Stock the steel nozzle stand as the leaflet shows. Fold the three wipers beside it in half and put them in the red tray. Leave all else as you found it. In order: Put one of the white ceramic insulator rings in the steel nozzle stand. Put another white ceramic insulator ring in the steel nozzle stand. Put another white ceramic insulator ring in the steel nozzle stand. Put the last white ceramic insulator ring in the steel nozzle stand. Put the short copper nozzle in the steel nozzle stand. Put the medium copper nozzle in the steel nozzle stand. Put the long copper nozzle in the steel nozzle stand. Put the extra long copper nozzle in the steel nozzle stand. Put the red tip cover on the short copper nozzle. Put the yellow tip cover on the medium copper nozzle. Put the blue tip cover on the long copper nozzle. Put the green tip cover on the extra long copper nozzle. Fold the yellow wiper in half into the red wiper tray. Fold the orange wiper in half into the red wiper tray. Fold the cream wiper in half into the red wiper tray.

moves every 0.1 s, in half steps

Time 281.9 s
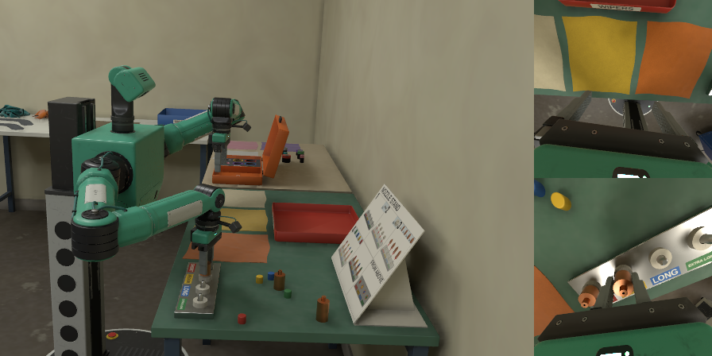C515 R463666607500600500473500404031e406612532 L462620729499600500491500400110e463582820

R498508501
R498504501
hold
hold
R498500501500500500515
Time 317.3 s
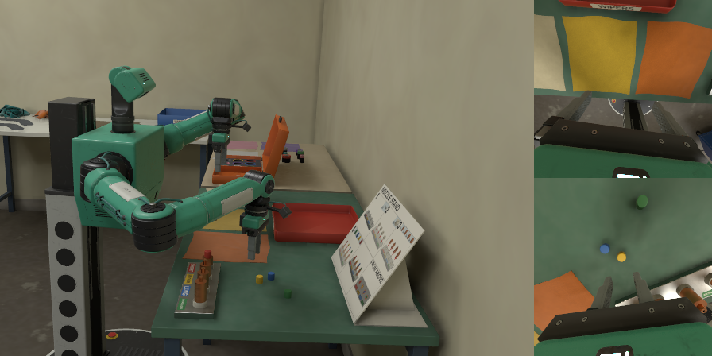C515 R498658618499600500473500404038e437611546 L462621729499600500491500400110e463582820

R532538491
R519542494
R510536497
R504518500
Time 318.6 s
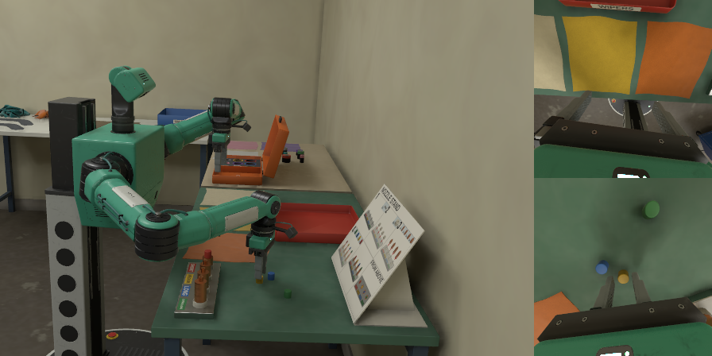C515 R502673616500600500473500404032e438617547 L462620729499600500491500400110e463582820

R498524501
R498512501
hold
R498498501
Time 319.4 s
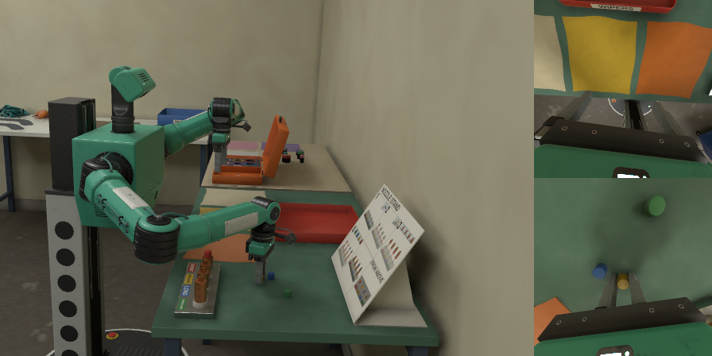C515 R502676616500600500473500404021e438619548 L462620729499600500491500400110e463582820

R498498501500500500495
hold
hold
hold
R497498499500500500495
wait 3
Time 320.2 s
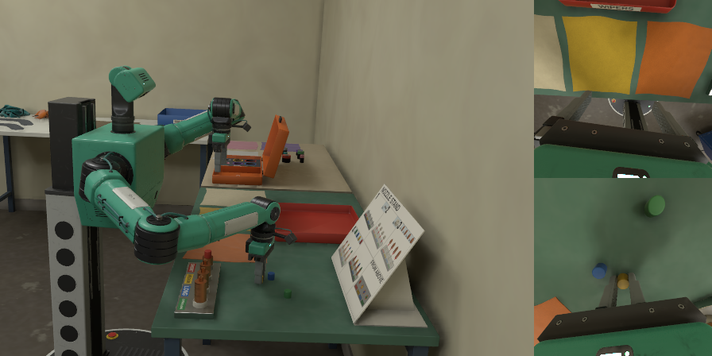C515 R502676616499600500473500404020e438619547 L462620729499600500491500400110e463582820

R497486499
R492474498
R484466495e490478490
R474466494e483482486
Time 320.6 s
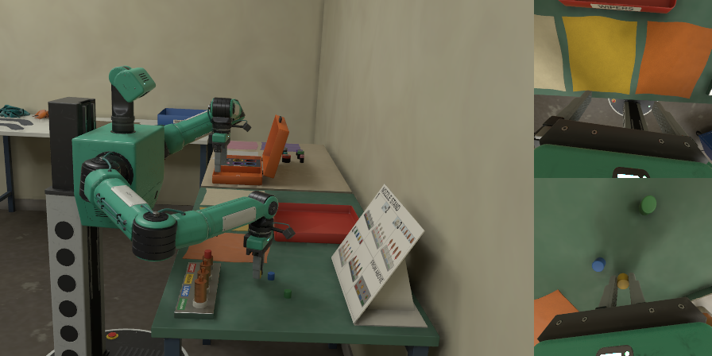C515 R500671616500600500473500404020e436616546 L462620729499600500491500400110e463582820

R465466490e477486483
R456468488
R454468487
R451468486
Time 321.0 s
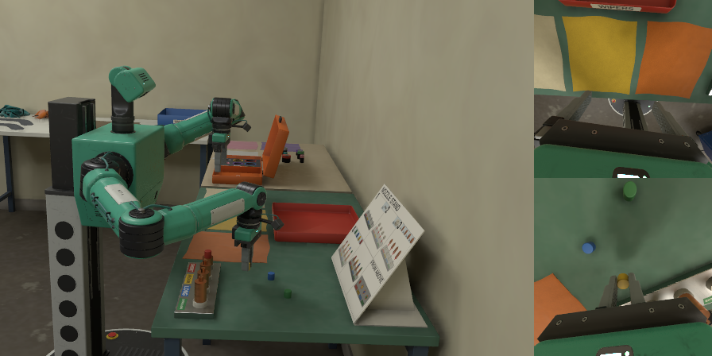C515 R491664613500600500473500404020e430613542 L462620729499600500491500400110e463582820

R447468484
R447468484
R448468485
R448472488
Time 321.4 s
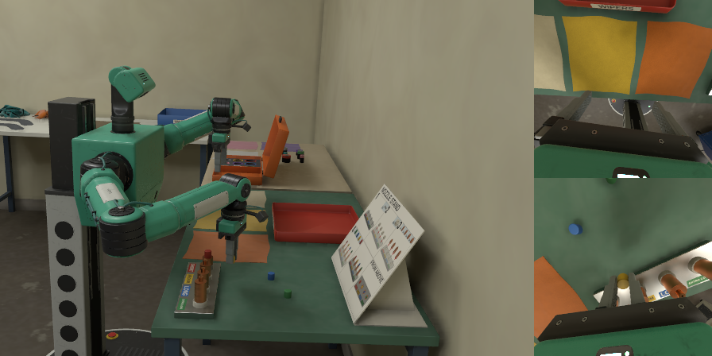C515 R480657609500600500473500404020e421611538 L462620729499600500491500400110e463582820

R447478491
R448484493
R451490495
R453496499
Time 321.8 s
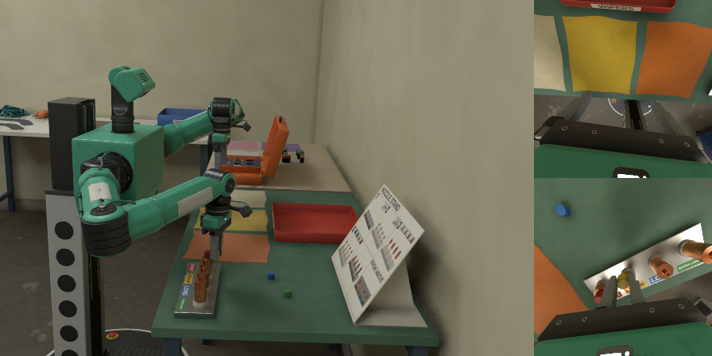C515 R469655607500600500473500404020e412610534 L462620729499600500491500400110e463582820

R459498500
R468498500
R480498502
hold
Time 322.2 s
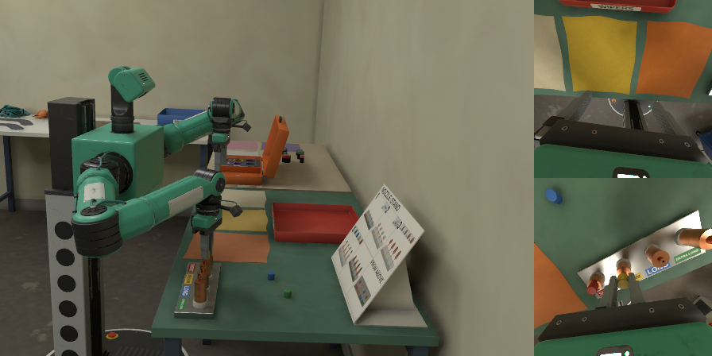C515 R463654608500600500473500404020e408610533 L462620729499600500491500400110e463582820

hold
hold
R499504498
R498508497
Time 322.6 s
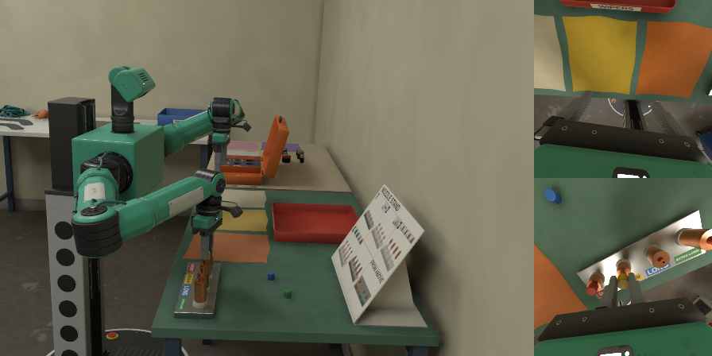C515 R463655607500600500473500404020e408610533 L462620729499600500491500400110e463582820

R497510499
R498512501
R498514501
R498514501
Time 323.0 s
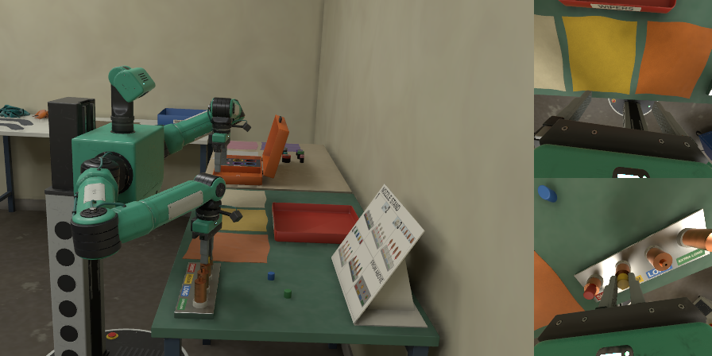C515 R463658607499600500473500404020e407611533 L462620729499600500491500400110e463582820

R498512501
R498510501
hold
hold
hold
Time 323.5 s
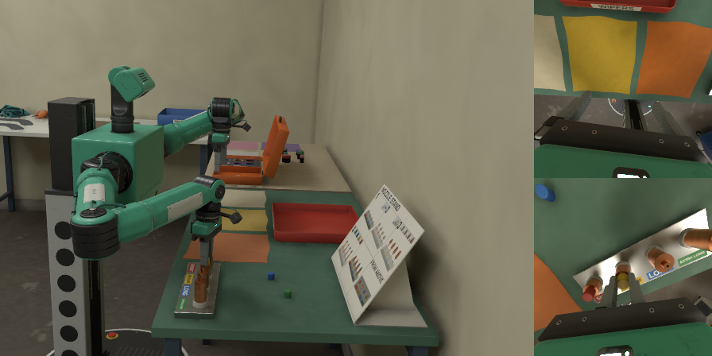C515 R463659607500600500473500404020e407611532 L462621729499600500491500400110e463582820

hold
R498502501500500500518
R498500501
R498498501
hold
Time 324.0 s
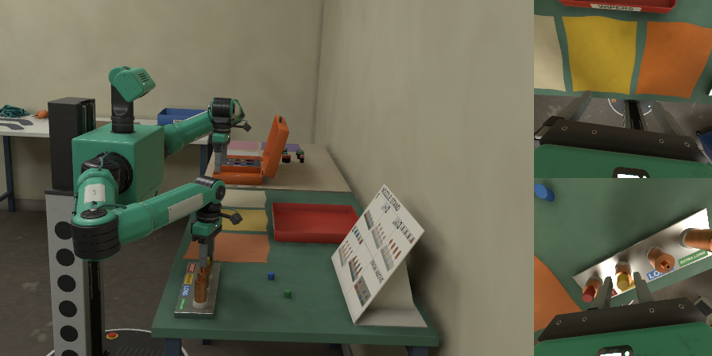C515 R463660607500600500473500404038e407611533 L462621729499600500491500400110e463582820

hold
hold
hold
hold
R500484500e502490499
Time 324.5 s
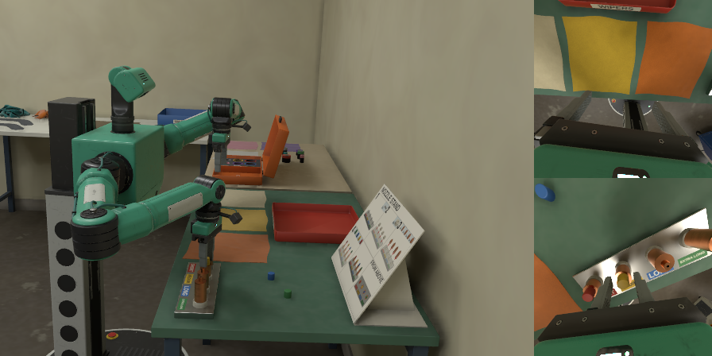C515 R463659607500600500473500404038e407611533 L462620729499600500491500400110e463582820

R505470502e510484501
R517464506
R526468510
R541480516
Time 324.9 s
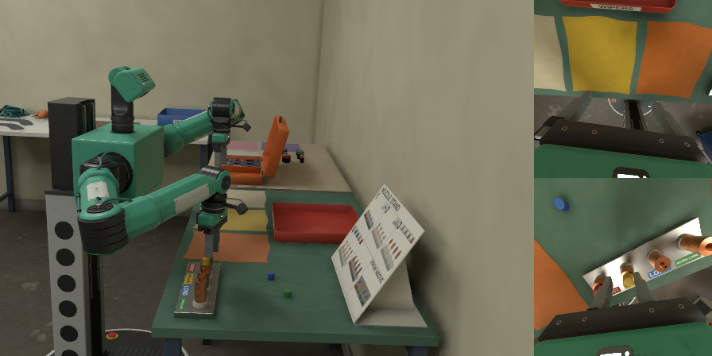C515 R468652608500600500473500404038e411608534 L462620729499600500491500400110e463582820

R551494517
R559500520
R563502522
R564504524
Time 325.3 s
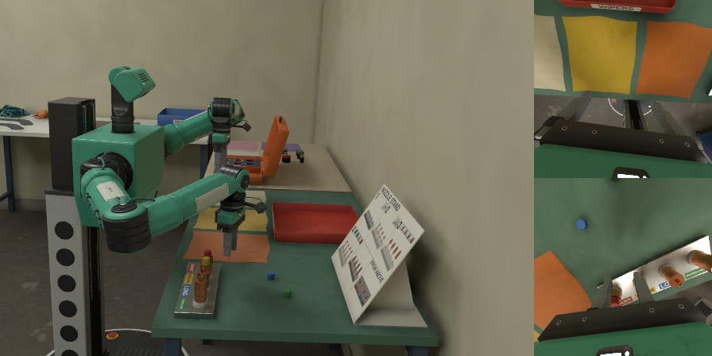C515 R481653613499600500473500404038e423609538 L462620729499600500491500400110e463582820

R567504525
R567504525
R566504523e552500531
R565502521e551494533
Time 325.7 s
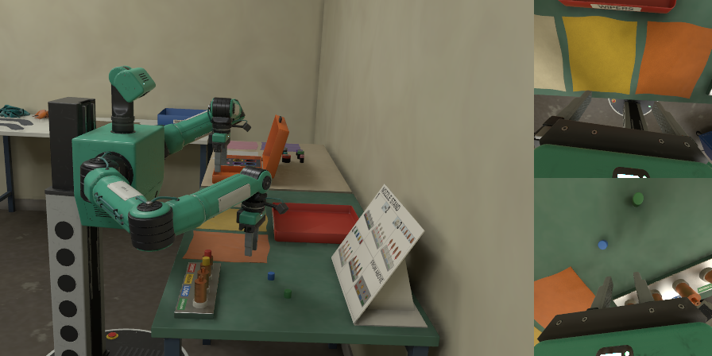C515 R496654618499600500473500404038e435610545 L462620729499600500491500400110e463582820

R563504522
R556514522
R546524518
R534534511
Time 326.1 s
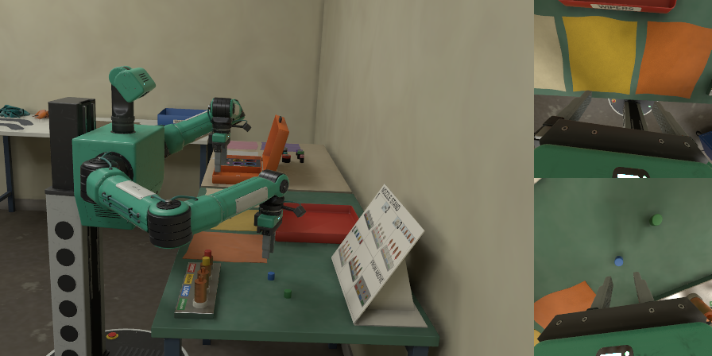C515 R508658622499600500473499404038e444610552 L462620729499600500491500400110e463582820

R522538506
R512536505
R506532503
R503518501
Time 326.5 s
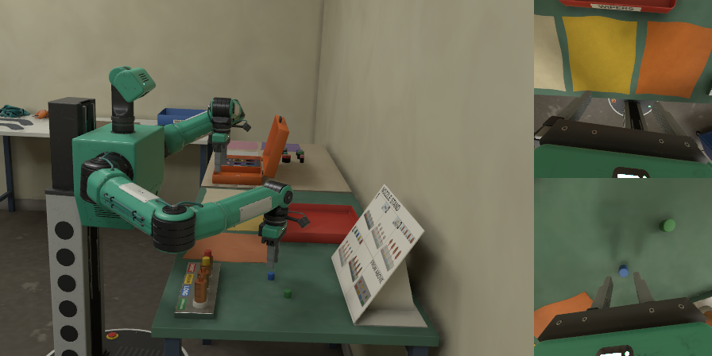C515 R510666623499600500473500404038e447614554 L462620729499600500491500400110e463582820

hold
hold
hold
R497510499499500498497
R497522499499500498494
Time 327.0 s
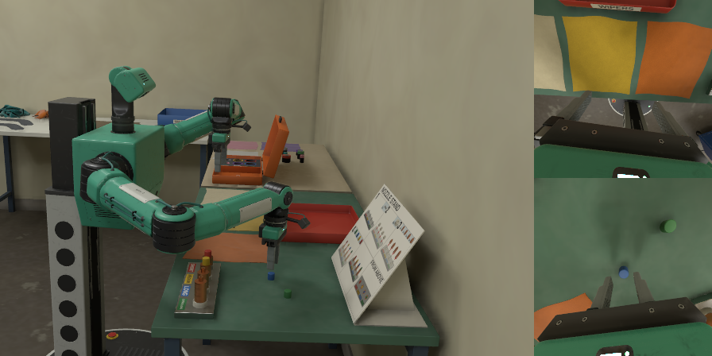C515 R511667623500600500473500404038e446615554 L462620729499600500491500400110e463582820

R496530500
R497532502
R498530501
R498524501
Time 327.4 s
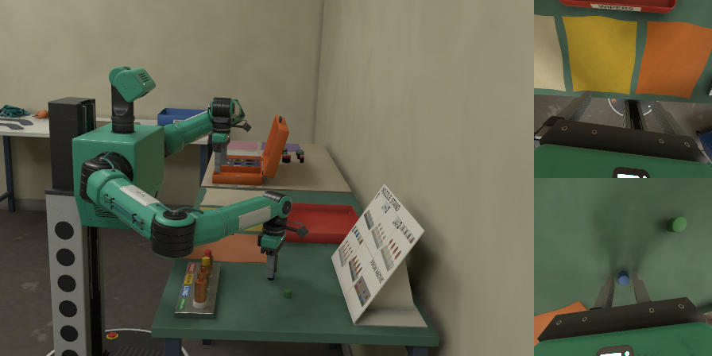C515 R510674623500600499473499404032e446618554 L462620729499600500491500400110e463582820

R497514499
hold
hold
R498498501500500500495
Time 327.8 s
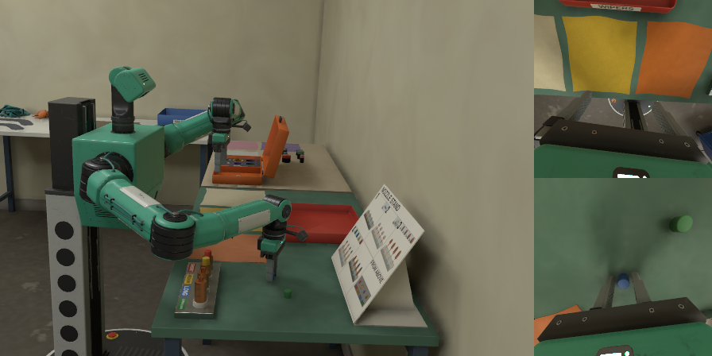C515 R510676623500600499473499404032e446619554 L462620729499600500491500400110e463582820

hold
R500498500500500500495
hold
R498496501500500500495
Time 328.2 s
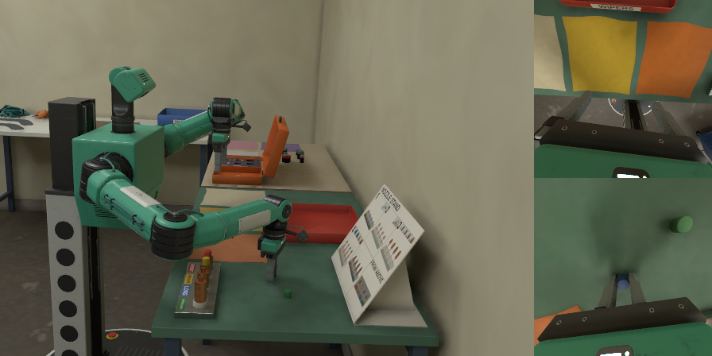C515 R510676623500600499473499404022e446619554 L462620729499600500491500400110e463582820

hold
R497498499
hold
R498498501500500500495
R498498501
hold
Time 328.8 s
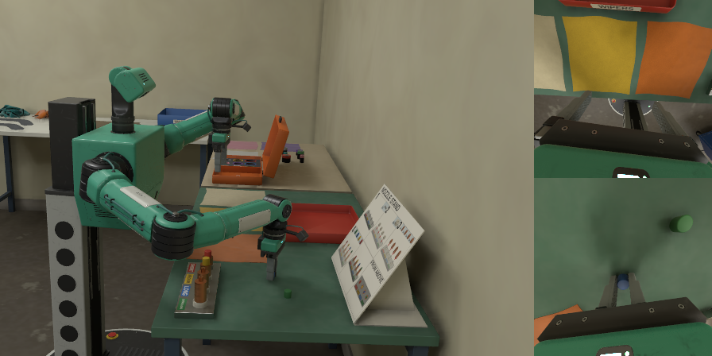C515 R510676623500600499473499404020e446619554 L462620729499600500491500400110e463582820

R497496499
R496488497
R493478492
R487474484
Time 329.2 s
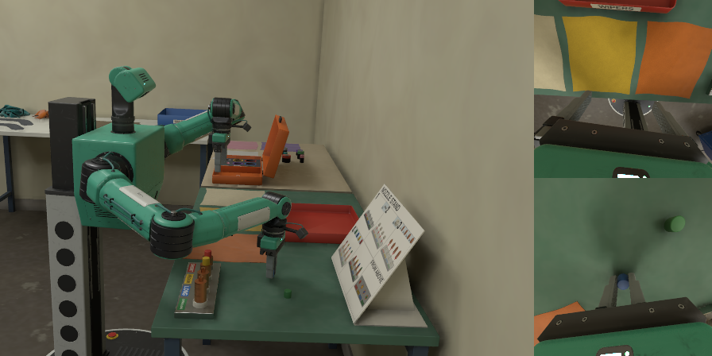C515 R510673622500600499473499404020e445618553 L462620729499600500491500400110e463582820

R481478478
R475484472
R473488465
R471490461
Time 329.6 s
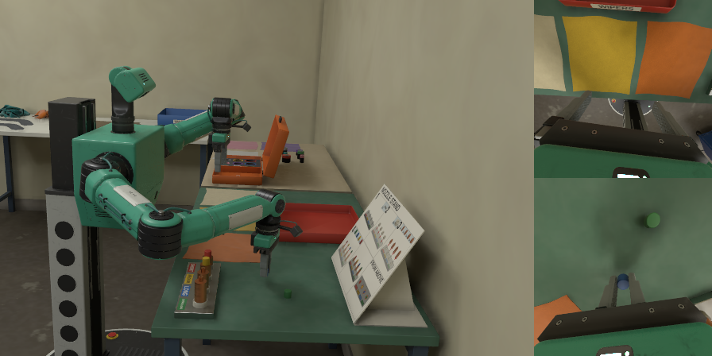C515 R505670615500600500473500404020e440616549 L462620729499600500491500400110e463582820

R468492459
R466492455
R465490453
R465490453
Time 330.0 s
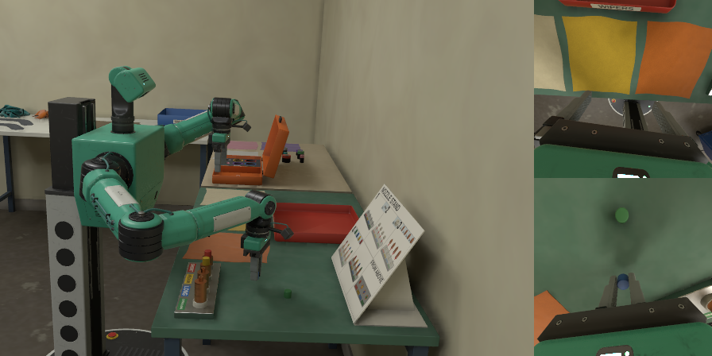C515 R498668605500600499473499404020e430615542 L462620729499600500491500400110e463582820

R463488454
R460480458
R456472463e451484477
R457468472e454482480
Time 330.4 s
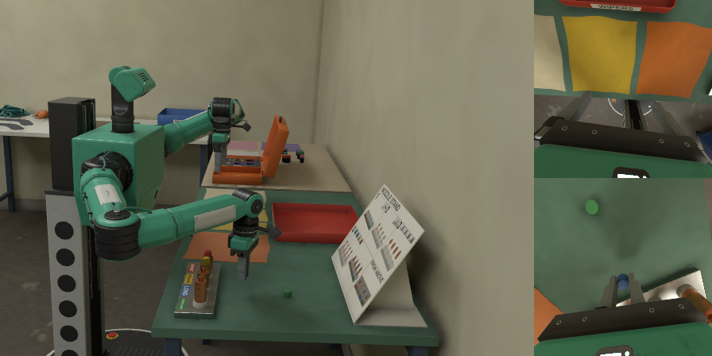C515 R489664596500600499473499404020e418613536 L462620729499600500491500400110e463582820

R457464476
R456462479501500502500
R457462480
R458466482
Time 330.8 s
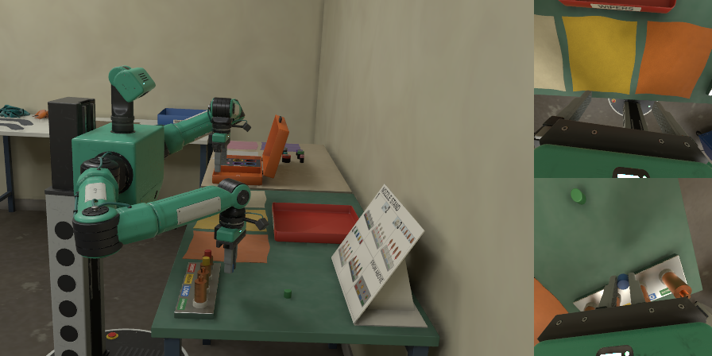C515 R480656591500600500473500404020e408610533 L462620729499600500491500400110e463582820

R457470485
R456478490
R455484493
R457492497
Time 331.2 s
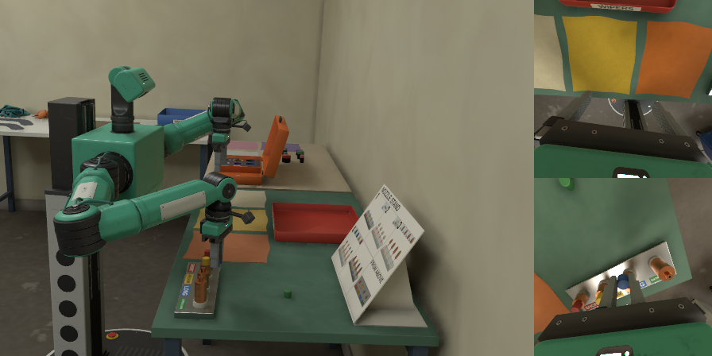C515 R471652589500600500473500404020e399609531 L462620729499600500491500400110e463582820

R461496499
R466498501
R470498500
R480498502
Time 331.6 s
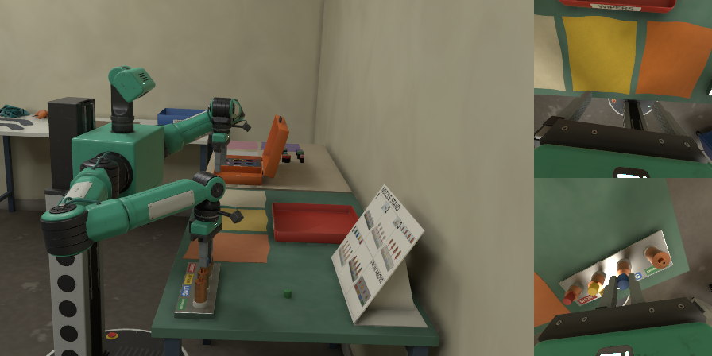C515 R464652588500600500473500404020e392608530 L462620729499600500491500400110e463582820

hold
hold
hold
R498504501
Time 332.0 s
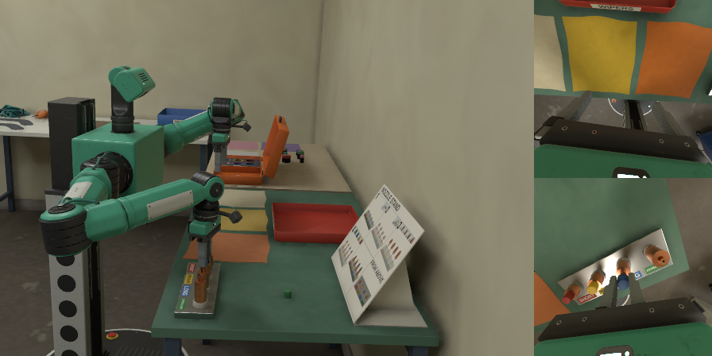C515 R464652588499600500473500404020e392608530 L462620729499600500491500400110e463582820

R498508501
R498510501
R498512501
R498514501
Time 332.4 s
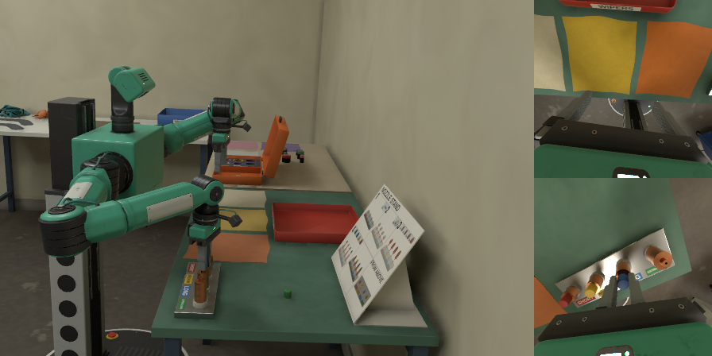C515 R464655588499600500473500404020e391609529 L462620729499600500491500400110e463582820

R498514501
R498512501
R498508501
R498504501
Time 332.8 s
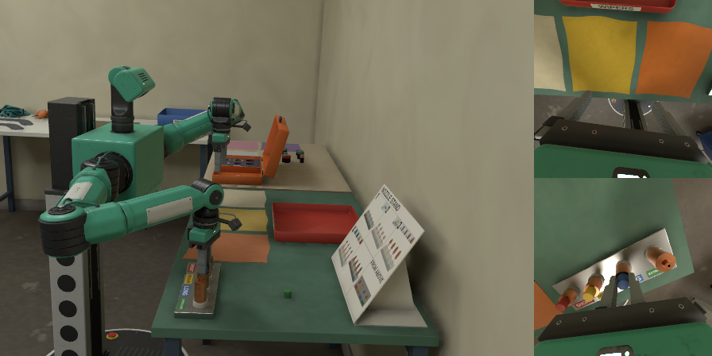C515 R464657588500600500473500404020e391609529 L462620729499600500491500400110e463582820

hold
hold
R498502501500500500518
R498500501
hold
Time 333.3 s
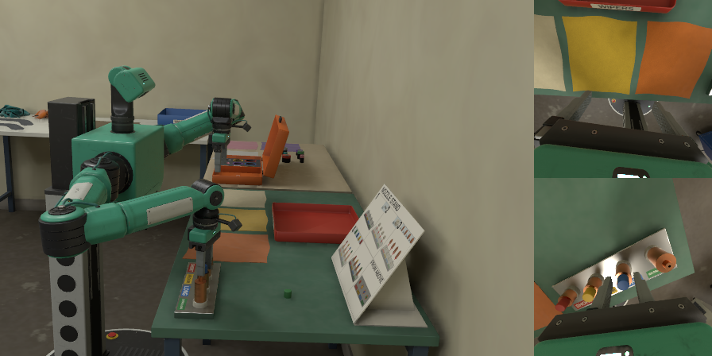C515 R464658588499600500473500404038e391609529 L462621729499600500491500400110e463582820

hold
R498496501
hold
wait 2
R501484502
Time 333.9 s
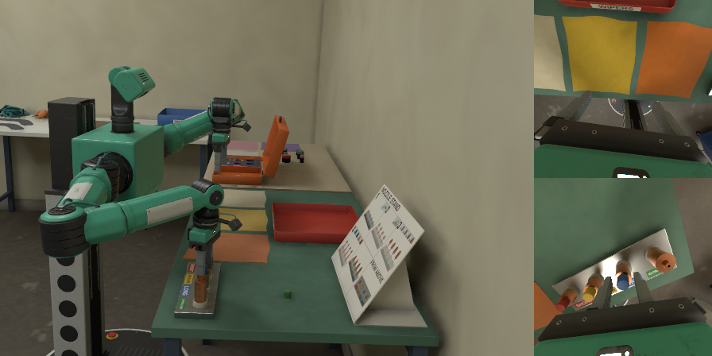C515 R464657588499600500473500404038e391609529 L462620729499600500491500400110e463582820

R504468503
R515464503
R530468504
R544482505
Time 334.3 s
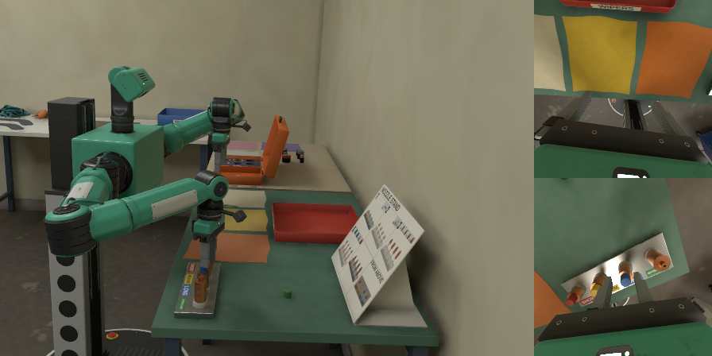C515 R468651589500600500473500404038e395609530 L462620729499600500491500400110e463582820

R553494509e553494509 Le500500500
R560502510
R565502510
R568504510
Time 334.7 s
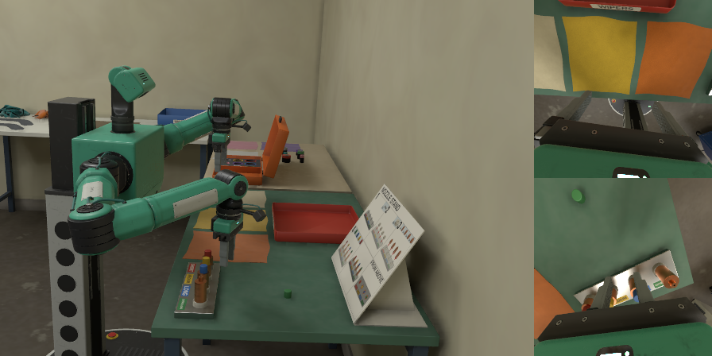C515 R481651590499600500473500404038e408608533 L462620729499600500491500400110e463582820

R572506510
R572506510
R572506510
R572504510
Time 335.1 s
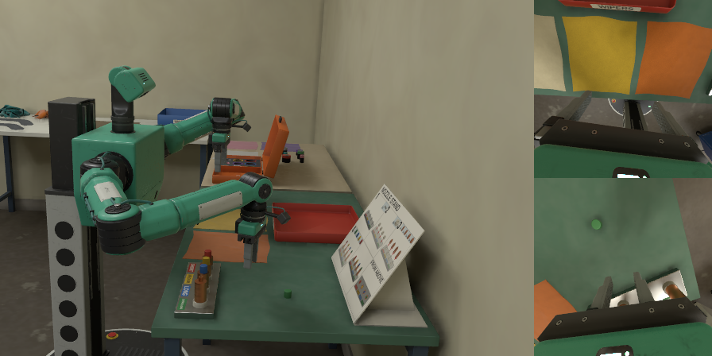C515 R497653592499600500473500404038e421609538 L462620729499600500491500400110e463582820

R572504510e557500528
R570506511e555494529
R565508510e552498531
R559514508
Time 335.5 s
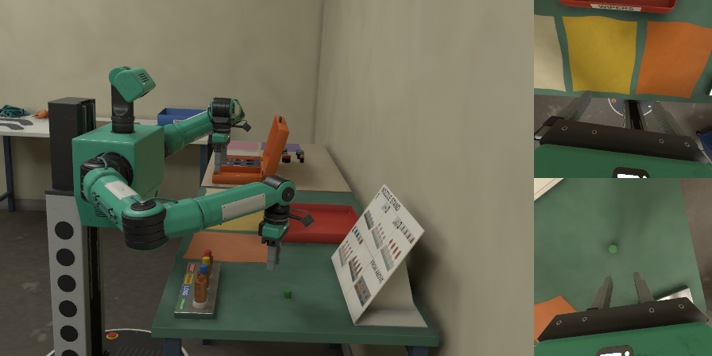C515 R512654595499600500473500404038e433609544 L462621729499600500491500400110e462582820

R551524506
R535534506
R521540504
R513538502
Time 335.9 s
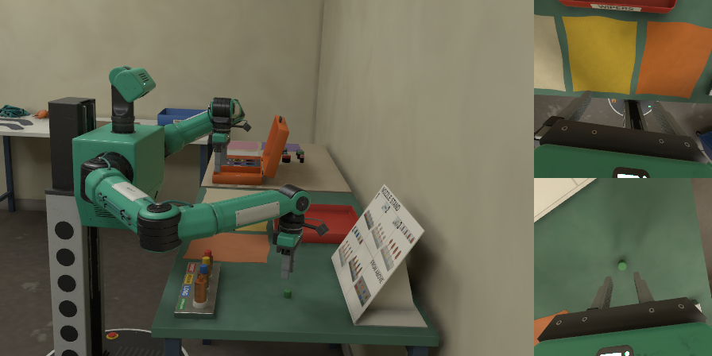C515 R521662596499600500473500404038e440612548 L462620729499600500491500400110e462582820

R507532501501500497500
R503518501
R500504500499500498500
hold
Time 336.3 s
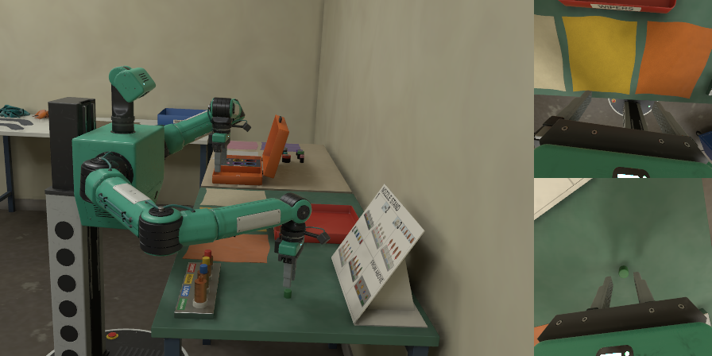C515 R522667596500600500473500404038e440614549 L462620729499600500491500400110e462582820

hold
R498508501500500500497
R496520500500500500495
R496530500500500500496
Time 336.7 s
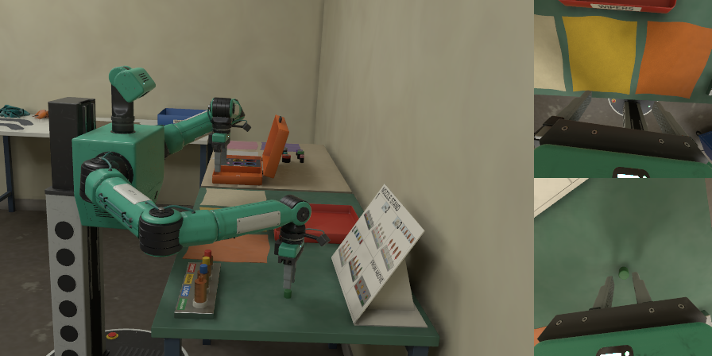C515 R522669596500600500473500404033e440615549 L462620729499600500491500400110e462582820

R497532499
R498530501
R498524501
R497512499
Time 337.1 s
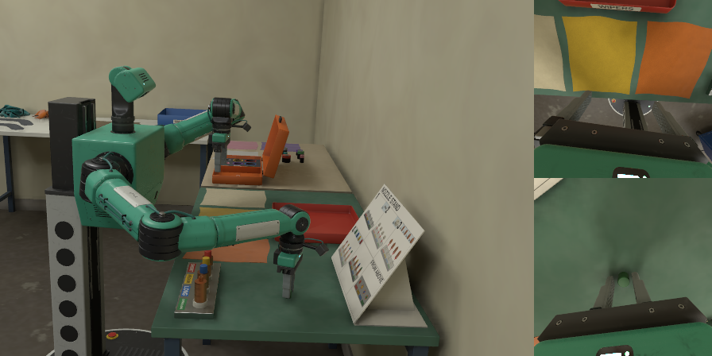C515 R522676596500600500473500404032e440617549 L462620729499600500491500400110e462582820

hold
R498498501
R498498501500500500495
hold
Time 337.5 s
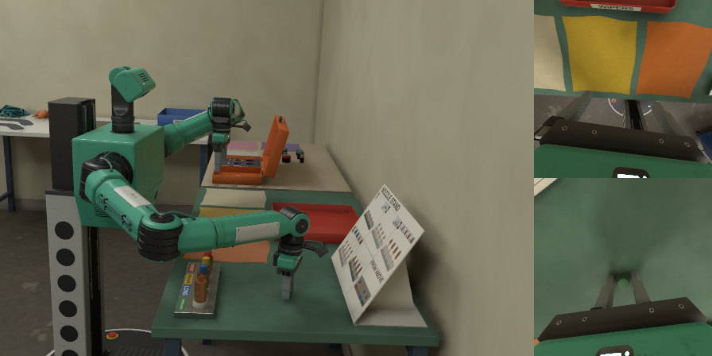C515 R522676596500600500473500404027e440618549 L462620729499600500491500400110e462582820

R498498501500500500495
hold
R498498501500500500495
hold
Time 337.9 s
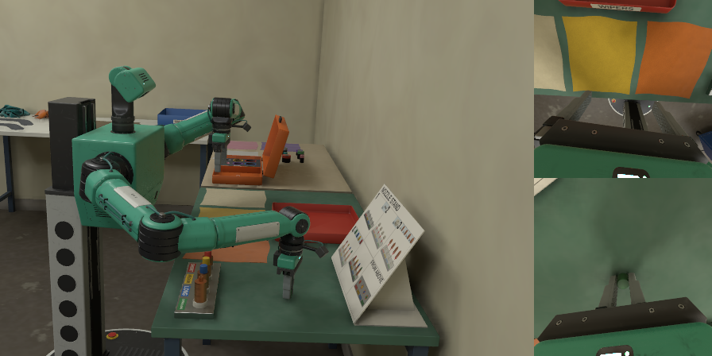C515 R522676596499600500473500404020e440618549 L462620729499600500491500400110e462582820

hold
R498498501500500500495
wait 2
R495486498
R490474494
R482472489
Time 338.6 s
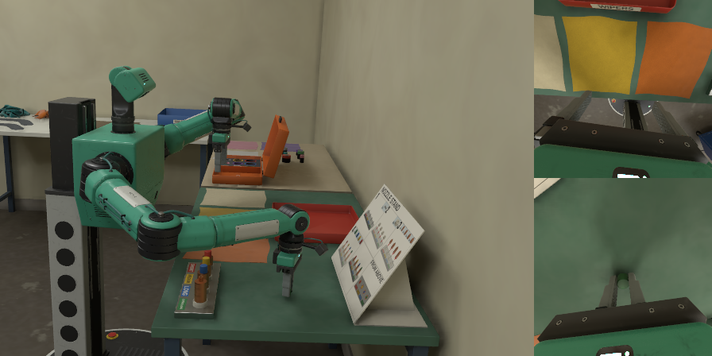C515 R521674595500600500473500404020e439617548 L462620729499600500491500400110e462582820

R472478483
R465484478
R459488475
R455490473
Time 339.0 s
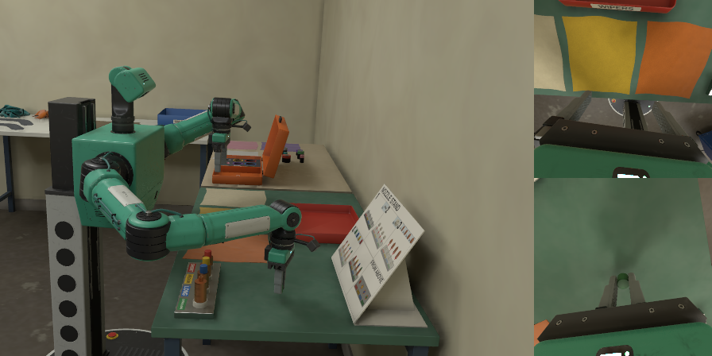C515 R514670590500600500473500404020e432615544 L462620729499600500491500400110e462582820

R452490472
R451490470
R447490468
R445488467
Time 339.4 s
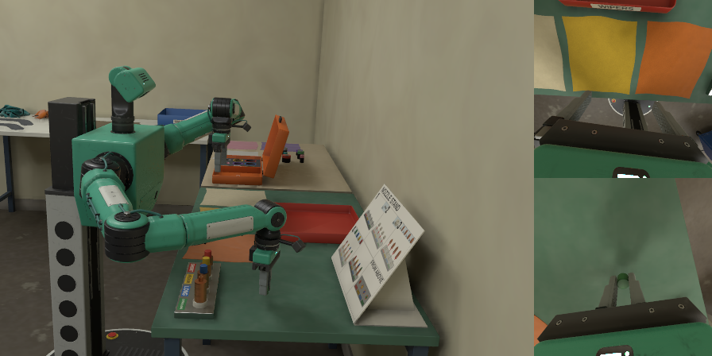C515 R504668584500600500473500404020e421614538 L462620729499600500491500400110e462582820

R445486467
R446482468500500500500
R445476471
R448466476
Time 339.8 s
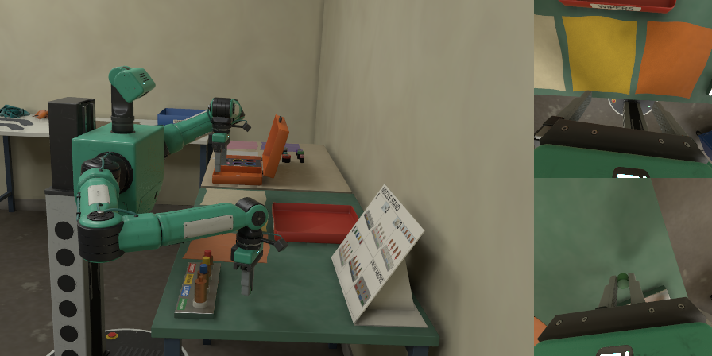C515 R492665576500600500473500404020e408612533 L462620729499600500491500400110e462582820

R453458481
R455456486
R456456488
R455460486
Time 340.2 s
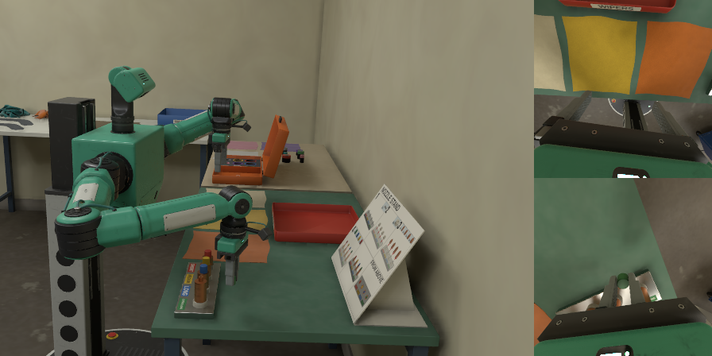C515 R482656572500600500473500404020e398610530 L462620729499600500491500400110e462582820

R456466488
R456472490
R455482493
R455490498
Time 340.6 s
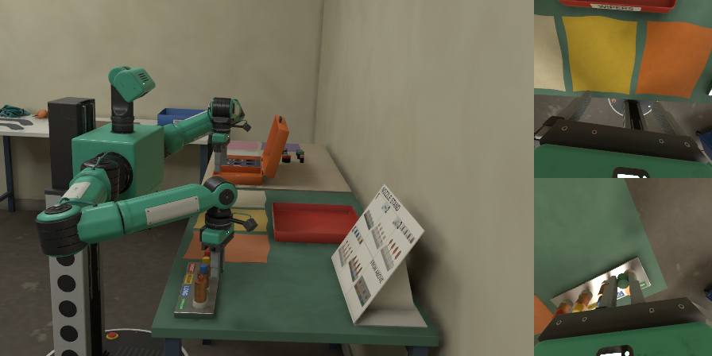C515 R473650570500600500473500404020e389609529 L462620729499600500491500400110e463582820

R457496501
R462498501
R469498501
R480498502
